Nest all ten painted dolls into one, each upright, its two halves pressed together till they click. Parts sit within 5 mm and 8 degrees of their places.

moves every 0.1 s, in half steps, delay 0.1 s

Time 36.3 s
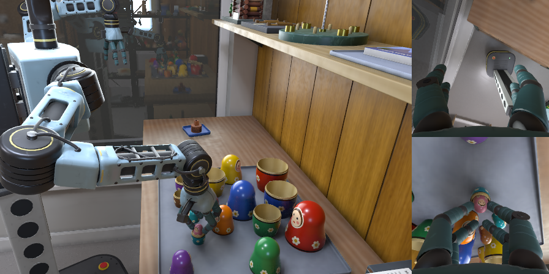C524 R500632408510597523409500541020t519482631i519519631m481511629r481489629e427562364 L403562589500600500558500418112t519566631i519434631m481434631r481566631e328518581

Ri500502500m500508501r500492501
hold
Rm500504501r500496501
R499490499
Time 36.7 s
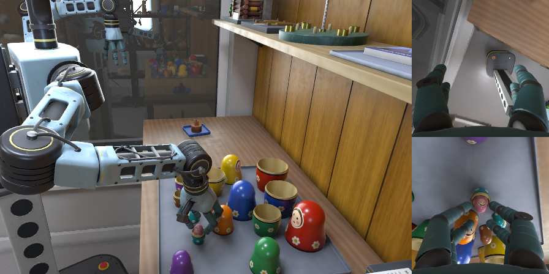C524 R500632408510597523409500541028t519478631i519522631m481520630r481480630e427562364 L403562589500600500558500418112t519566631i519434631m481434631r481566631e328518581

R499478501m500502501r500498501
R493468513496500502500
R488462530490500505500
R481468553481500509500
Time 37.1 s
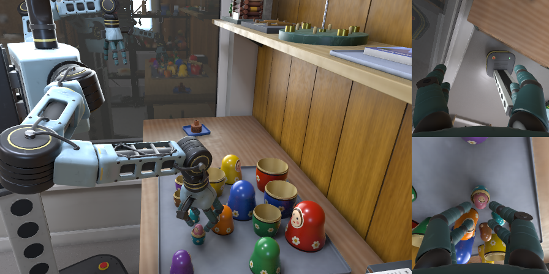C524 R500629409510597522409500541028t519477631i519522631m481522631r481478631e427562363 L403562588500600500558500418112t519566631i519434631m481434631r481566631e328518581

R477480572475500512500
R476500576472500512500e590484512
R477514569476500511500e590492521
R482522552482500508500
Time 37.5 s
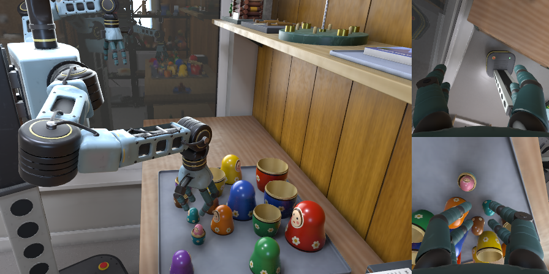C524 R496626421503600507409500541028t519477631i519522631m481522631r481478631e441558365 L403562589500600500558500418112t519566631i519434631m481434631r481566631e328518580

R488524530489500506500
R492520514
hold
hold
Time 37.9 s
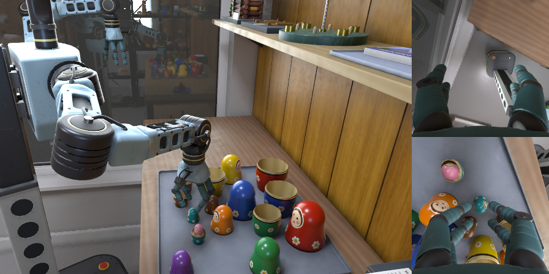C524 R494630426500600500409500541028t519477631i519522631m481522631r481478631e448557367 L403562589500600500558500418112t519566631i519434631m481434631r481566631e328518581

hold
hold
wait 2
R499512499
R499526499
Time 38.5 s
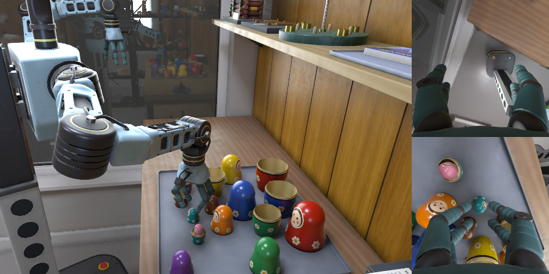C524 R494631426500600500409500541028t519477631i519522631m481522631r481478631e449557367 L403562589500600500558500418112t519566631i519434631m481434631r481566631e328518581

R499538499
R499540499
R499534499
R499524499
